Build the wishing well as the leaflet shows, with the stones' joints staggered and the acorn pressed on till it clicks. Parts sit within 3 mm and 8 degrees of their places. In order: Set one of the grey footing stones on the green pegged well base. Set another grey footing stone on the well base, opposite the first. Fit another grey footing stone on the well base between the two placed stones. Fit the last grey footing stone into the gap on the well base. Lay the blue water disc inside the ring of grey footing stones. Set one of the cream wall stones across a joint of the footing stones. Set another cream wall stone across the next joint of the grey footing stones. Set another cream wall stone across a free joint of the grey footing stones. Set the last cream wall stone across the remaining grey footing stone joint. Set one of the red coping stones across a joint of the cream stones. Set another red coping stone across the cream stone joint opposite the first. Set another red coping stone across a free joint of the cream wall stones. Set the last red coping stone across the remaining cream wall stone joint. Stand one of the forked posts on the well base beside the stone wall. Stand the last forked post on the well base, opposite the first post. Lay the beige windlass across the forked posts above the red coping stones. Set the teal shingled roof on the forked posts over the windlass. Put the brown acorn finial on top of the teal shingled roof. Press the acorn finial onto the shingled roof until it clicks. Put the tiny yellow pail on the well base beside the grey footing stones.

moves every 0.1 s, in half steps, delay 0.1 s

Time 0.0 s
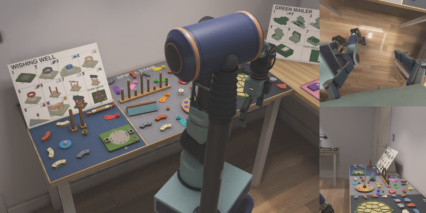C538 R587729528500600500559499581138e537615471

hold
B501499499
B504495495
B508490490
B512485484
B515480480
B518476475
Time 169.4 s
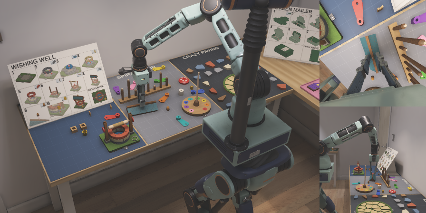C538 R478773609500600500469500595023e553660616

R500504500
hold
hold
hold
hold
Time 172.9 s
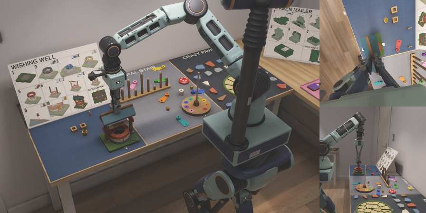C538 R455742558501600500451500587008e532650591

R500508500
R500508500
R500508500
R500510500
R500508500
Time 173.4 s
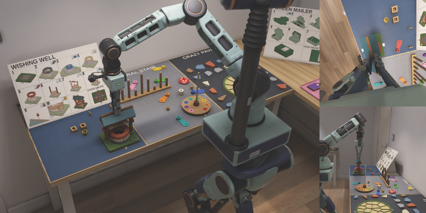C538 R455744558501600500451500587008e532652592

R500506500
R500504500
hold
hold
R500502500500500500511
hold
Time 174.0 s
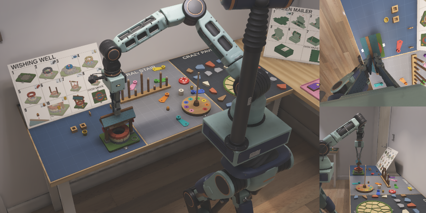C538 R455745558500600500451500587008e531652592

hold
hold
R500500500
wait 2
R500490500
R501476502
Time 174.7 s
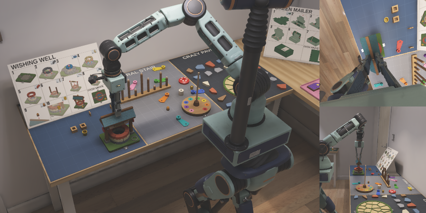C538 R455746558500600500450500587019e531652592

R509458508
R519450519500500500511
R541468539e548476522
R562492561e566476536
R573508573e574478540
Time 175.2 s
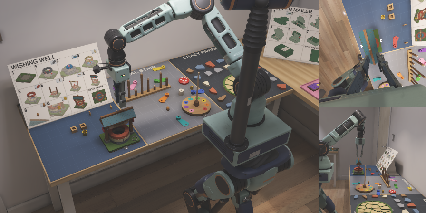C538 R461737564500600500451500587030e538647594

R573514573e573480535
R572524571e571486532
R568530569e563492528
R566540566e557498527
R565548564e555504527
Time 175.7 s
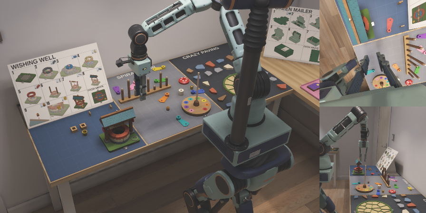C538 R481743583500600500451500587030e559642603

R564550563e551506525
R564552563e551508525
R564552563e548510524
R564552563e548512522
R561550559e545514521
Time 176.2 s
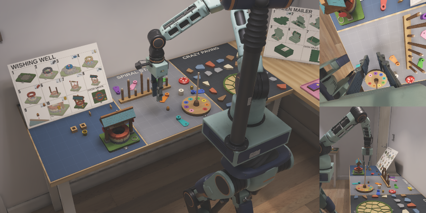C538 R499757600500600500451500587030e573644610

R554548552e537516520
R538548539e521516519
R525546524
R510536510
R502524503
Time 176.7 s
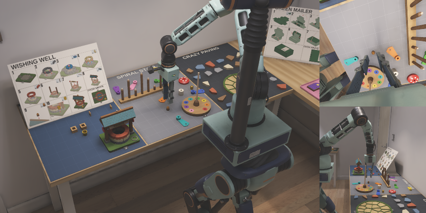C538 R510770610500600500451501587030e581648616

hold
R500502500
hold
hold
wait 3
R500512500
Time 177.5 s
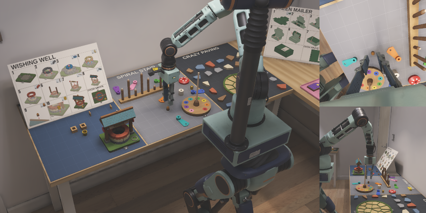C538 R510772610500600500451500587030e580650616

R500526500
R500538500
R500544500
R500536500
R500522500501500502470
